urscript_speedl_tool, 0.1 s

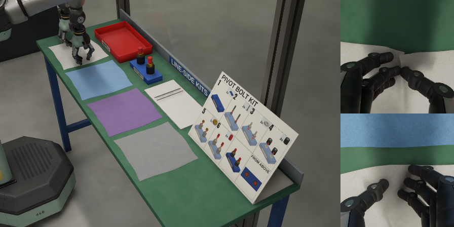R -437 1205 1875, 0 100 0, -87 0 -50, 23, tips 0 -23 145, 23 26 146, 0 18 147, -23 6 147. L -531 1207 2037, -1 100 0, 85 1 52, 0, tips 0 14 140, 23 -15 144, 0 -1 144, -23 -9 143. Base. Camera 1224, 0 64 77, 100 0 0

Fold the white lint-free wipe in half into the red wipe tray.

speedl(in_tool([0.000, 0.000, 0.000, 0.00, 0.00, 0.00]), a=5) # right
rq_move(226) # right
set_thumb([0.000, 0.031, -0.002]) # right
set_index([0.000, 0.000, 0.000]) # right
set_middle([0.000, -0.014, -0.007]) # right
set_ring([0.000, 0.000, 0.000]) # right
speedl(in_tool([0.000, 0.000, 0.000, 0.00, 0.00, 0.00]), a=5) # left
rq_move(255) # left
set_thumb([0.000, -0.012, -0.006]) # left
set_index([0.000, 0.018, 0.002]) # left
set_middle([0.000, 0.029, -0.002]) # left
set_ring([0.000, 0.020, 0.002]) # left
set_base([0.000, 0.000, 0.00])
